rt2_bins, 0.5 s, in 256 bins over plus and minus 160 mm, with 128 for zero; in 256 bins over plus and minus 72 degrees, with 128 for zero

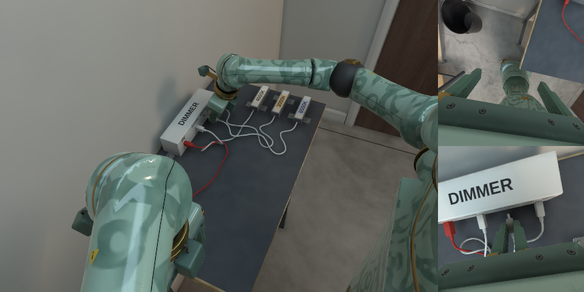R 634 -353 42, 35 0 -94, -1 -100 -1, 12. L 415 161 293, 1 0 -100, 0 -100 0, 110. Base. Camera 272 256 743, 32 -56 -77, -90 -43 -7

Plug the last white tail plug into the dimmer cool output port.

0 147 127 128 128 128 128 255 128 128 128 128 128 128 0 128 128 128
